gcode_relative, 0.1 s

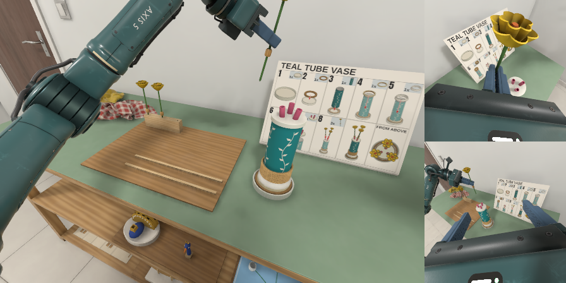R 341 -310 456, 83 48 -29, 51 -86 5, 110. L 596 12 362, 46 -71 -54, -88 -45 -15, 4. Base. Head 14 34. Camera 115 22 416, 80 21 -56, 25 -97 0

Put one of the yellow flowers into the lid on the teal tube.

T2 G91 G1 X-0.5 Y-1.4 Z1.0 A0.2 B-0.2 C-0.4 S0.0
